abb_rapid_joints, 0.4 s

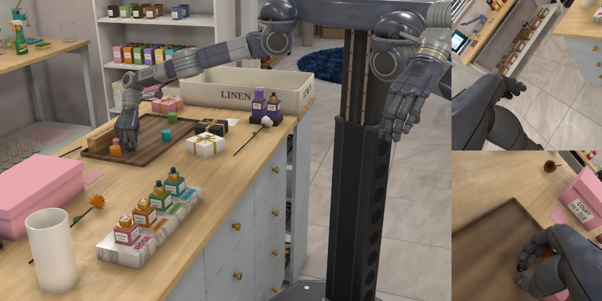R joints 47 75 105 28 -63 -88 -122, 422 -601 21, 1 1 -100, 77 63 2, 20, tips 15 29 124, 24 64 126, 6 65 126, -10 40 66, -22 39 60. L joints 92 79 -42 113 87 -102 13, 356 399 350, 0 0 -100, -100 0 0, 96, tips 15 12 123, 21 -106 124, 4 -106 125, -13 -107 122, -28 -104 102. Torso joints 688. Base. Camera 1259 902 737, -59 -70 -40, -75 66 -3
T_ROB_R: MoveAbsJ [47.2,74.8,105.5,28.1,-62.5,-88.4,-122.4], vmax, fine, tool0;
T_ROB_R: g_MoveTo 20.3;
T_ROB_R: Set_thumb [14.6,29.1,124.5];
T_ROB_R: Set_index [23.9,63.8,125.9];
T_ROB_R: Set_middle [5.8,65.0,125.6];
T_ROB_R: Set_ring [-10.0,40.4,65.8];
T_ROB_R: Set_little [-21.6,38.8,59.9];
T_ROB_L: MoveAbsJ [92.2,79.0,-42.3,112.5,87.1,-102.4,13.2], vmax, fine, tool0;
T_ROB_L: g_MoveTo 96.0;
T_ROB_L: Set_thumb [15.1,12.0,123.1];
T_ROB_L: Set_index [21.1,-105.7,124.2];
T_ROB_L: Set_middle [4.0,-106.2,125.3];
T_ROB_L: Set_ring [-12.5,-106.9,121.5];
T_ROB_L: Set_little [-28.1,-104.4,102.2];
Set_torso [687.7];
Set_base [0.0,0.0,0.0];

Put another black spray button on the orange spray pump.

T_ROB_R: MoveAbsJ [47.1,74.8,105.5,28.2,-62.5,-88.4,-122.6], vmax, fine, tool0;
T_ROB_R: g_MoveTo 10.2;
T_ROB_R: Set_thumb [14.6,34.1,124.5];
T_ROB_R: Set_index [23.9,56.8,125.9];
T_ROB_R: Set_middle [6.8,60.0,125.6];
T_ROB_R: Set_ring [-10.0,40.2,65.0];
T_ROB_R: Set_little [-21.4,38.7,59.9];
